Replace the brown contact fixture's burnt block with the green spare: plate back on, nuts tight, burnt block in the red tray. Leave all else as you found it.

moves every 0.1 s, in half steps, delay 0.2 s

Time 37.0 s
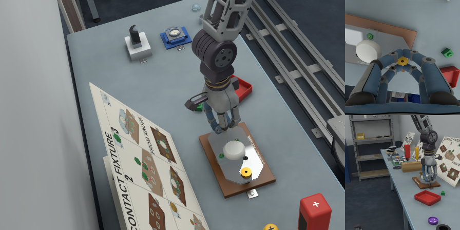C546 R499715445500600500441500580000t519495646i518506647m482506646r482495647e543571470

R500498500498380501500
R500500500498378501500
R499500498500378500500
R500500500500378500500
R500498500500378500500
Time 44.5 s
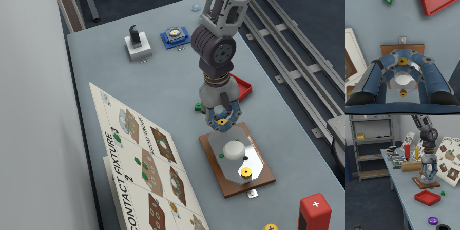C546 R499711445500600500596500529000t519497646i518504646m482502645r482495645e544568470

Ri500492496
R501500502500504500500
R507500507500520500500
R517498513500540500500
R528498522500572500500
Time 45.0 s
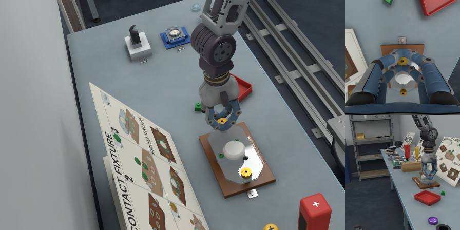C546 R499711445500600500596500528000t519497646i518504646m482502645r482495645e544568470

R538500529500598500500i500492497m500493497r500508497
R545498534500612500500
R547498535500616500500t500507497i500490496m500492496r500509496
R546498536500616500500t500508496i500489495m500490495r500510495
R545498534502616499500m500491495
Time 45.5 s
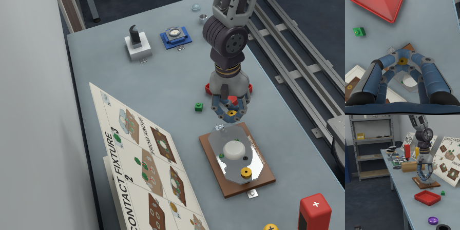C546 R507711451500600500591500459000t519497646i518504646m482502645r482495646e545563472

R546498536502618499500t499507497i500490495m500491496
R546498536500618500500t499508496i500488494m500490495r500511495
R546500536500616500500
R545504534500614500500t499507497i500489495m500491496r500509496
R538522529500602500500t499507496m500490495r500510495
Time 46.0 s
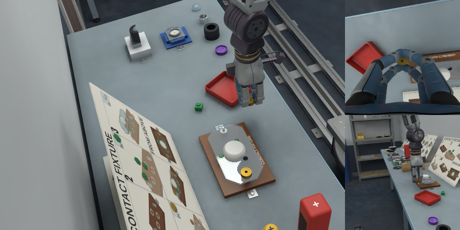C546 R519710461500600500506500400000t519497646i518504646m482503645r482495645e547557476

R532544524500582500500t499507497m500491496r500509496
R518558514500548497500t500506497i500490495m500492496r500509496
R507556507499518498500t500507496i500489494m500490495r500510495
R500540500t500506497i500491496m500492496r500508496
R500520500i500491496r500509496
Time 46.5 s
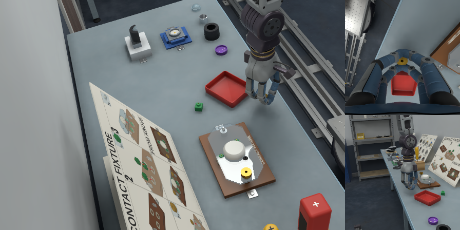C546 R528720468501600500432500427000t519497646i518504646m482502645r482495646e543565476

R500508500t499502498i500496497m500497498r500505497
Rt499493500i500505500m500507501r500495500
R500502500t499487501i500512501m500513501r500489501
R500504500t499486502i500514502m500515502r500487502
Rt500490501i500513502m500514502r500490502
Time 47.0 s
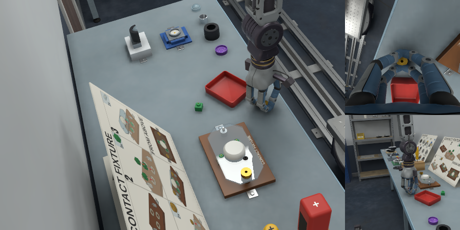C546 R528724468500600500431500427000t519496645i518504645m482503645r482495645e542567476

R500504500t500497500i500509501m500510501r500496501
Ri500506500r500498500
hold
Rt500501500
Rt500503499i500497499m500498499r500503499
